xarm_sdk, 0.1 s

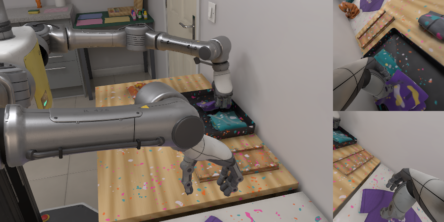R 514 -497 981, -8 1 -100, 100 0 -8, 59, tips 12 13 134, 25 88 135, 7 88 135, -11 89 131. L 766 67 858, 10 45 -89, -1 89 45, 1, tips 18 -45 132, 24 -62 134, 6 -62 135, -11 -58 131. Base. Camera 350 -932 1427, 17 85 -49, 98 -22 -4
right.set_servo_cartesian([514.3, -496.8, 981.1, -175.2, -0.4, 90.2])
right.set_gripper_position(481)
right.move_thumb(12.5, 13.5, 134.1)
right.move_index(24.9, 88.3, 135.2)
right.move_middle(6.7, 88.4, 135.2)
right.move_ring(-11.4, 88.6, 131.3)
left.set_servo_cartesian([766.1, 66.7, 858.4, 153.0, 5.4, 177.8])
left.set_gripper_position(10)
left.move_thumb(17.7, -44.6, 132.5)
left.move_index(24.4, -61.6, 134.4)
left.move_middle(6.5, -62.5, 134.6)
left.move_ring(-10.9, -58.2, 131.4)
base.move(0.0, 0.0, 0.0)

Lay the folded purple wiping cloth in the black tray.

right.set_servo_cartesian([514.5, -496.7, 981.1, -175.2, -0.4, 90.2])
right.set_gripper_position(483)
right.move_thumb(12.6, 13.2, 134.0)
right.move_index(24.8, 87.7, 135.2)
right.move_middle(6.7, 88.5, 135.2)
right.move_ring(-11.3, 88.1, 131.3)
left.set_servo_cartesian([766.0, 54.4, 852.0, 153.1, 5.5, 177.8])
left.set_gripper_position(0)
left.move_thumb(17.7, -50.5, 130.4)
left.move_index(23.9, -57.9, 133.1)
left.move_middle(6.4, -60.2, 133.6)
left.move_ring(-10.9, -58.2, 131.5)
